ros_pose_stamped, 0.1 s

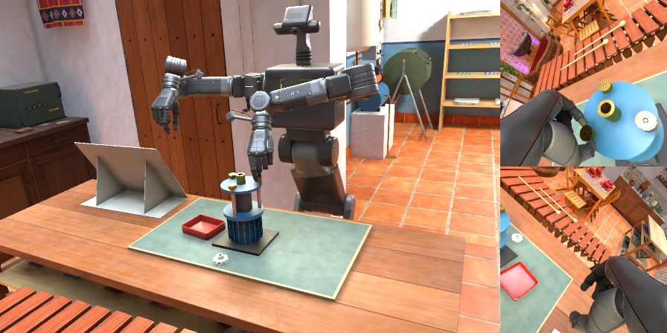R 499 -295 1190, 0 0 -100, 99 15 0, 21, tips 15 22 124, 15 71 125, 6 44 74, -10 40 66, -22 39 60. L 536 47 1072, 0 1 -100, -95 -32 0, 13, tips 15 -27 124, 15 -67 125, 7 -44 65, -9 -41 58, -22 -40 52. Base. Camera 1572 613 1519, -82 -47 -33, -47 88 -7
right_pose: {position: {x: 0.4987, y: -0.2954, z: 1.1898}, orientation: {x: -0.653, y: -0.757, z: 0.001, w: 0.001}}
right_gripper: {position: 0.0209}
right_thumb: {thumb_x: 0.0146, thumb_y: 0.0216, thumb_z: 0.1242}
right_index: {index_x: 0.0152, index_y: 0.0714, index_z: 0.1250}
right_middle: {middle_x: 0.0061, middle_y: 0.0435, middle_z: 0.0740}
right_ring: {ring_x: -0.0100, ring_y: 0.0402, ring_z: 0.0660}
right_little: {little_x: -0.0216, little_y: 0.0393, little_z: 0.0599}
left_pose: {position: {x: 0.5365, y: 0.0472, z: 1.0722}, orientation: {x: -0.811, y: 0.585, z: 0.004, w: 0.002}}
left_gripper: {position: 0.0131}
left_thumb: {thumb_x: 0.0147, thumb_y: -0.0271, thumb_z: 0.1240}
left_index: {index_x: 0.0155, index_y: -0.0670, index_z: 0.1247}
left_middle: {middle_x: 0.0067, middle_y: -0.0435, middle_z: 0.0648}
left_ring: {ring_x: -0.0092, ring_y: -0.0408, ring_z: 0.0582}
left_little: {little_x: -0.0215, little_y: -0.0400, little_z: 0.0519}
base: {forward: 0.0000, left: 0.0000, turn_left: 0.000}

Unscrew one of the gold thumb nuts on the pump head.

right_pose: {position: {x: 0.4984, y: -0.2954, z: 1.1899}, orientation: {x: -0.653, y: -0.757, z: 0.001, w: 0.001}}
right_gripper: {position: 0.0205}
right_thumb: {thumb_x: 0.0148, thumb_y: 0.0215, thumb_z: 0.1242}
right_index: {index_x: 0.0151, index_y: 0.0716, index_z: 0.1250}
right_middle: {middle_x: 0.0061, middle_y: 0.0435, middle_z: 0.0741}
right_ring: {ring_x: -0.0100, ring_y: 0.0402, ring_z: 0.0661}
right_little: {little_x: -0.0211, little_y: 0.0387, little_z: 0.0592}
left_pose: {position: {x: 0.5366, y: 0.0473, z: 1.0721}, orientation: {x: -0.646, y: 0.764, z: 0.002, w: -0.001}}
left_gripper: {position: 0.0105}
left_thumb: {thumb_x: 0.0147, thumb_y: -0.0311, thumb_z: 0.1250}
left_index: {index_x: 0.0145, index_y: -0.0650, index_z: 0.1257}
left_middle: {middle_x: 0.0057, middle_y: -0.0435, middle_z: 0.0748}
left_ring: {ring_x: -0.0102, ring_y: -0.0398, ring_z: 0.0662}
left_little: {little_x: -0.0215, little_y: -0.0390, little_z: 0.0599}
base: {forward: 0.0000, left: 0.0001, turn_left: 0.000}
